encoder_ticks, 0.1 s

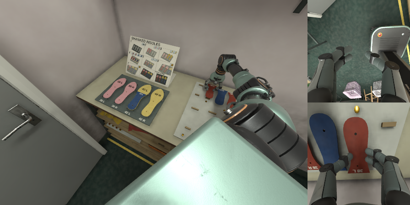R joints 14 65 45 62 -83 -67, 355 -749 893, 0 0 -100, 89 45 0, 29, tips 0 -23 146, 12 23 147, -12 23 147. L joints -38 9 128 0 -92 89, 207 290 774, -3 13 -99, -11 -99 -12, 30, tips 0 24 145, 12 -23 147, -12 -23 147. Torso joints 758. Base. Head -36 52. Camera 112 -46 1512, 50 -36 -79, -59 -81 0
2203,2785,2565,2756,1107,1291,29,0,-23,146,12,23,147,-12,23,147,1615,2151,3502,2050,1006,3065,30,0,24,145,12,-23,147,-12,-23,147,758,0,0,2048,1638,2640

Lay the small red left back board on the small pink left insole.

2207,2789,2567,2758,1099,1287,14,0,-7,140,12,10,143,-12,10,143,1615,2150,3502,2049,1005,3064,30,0,24,145,12,-23,146,-12,-23,146,758,0,0,2048,1638,2640
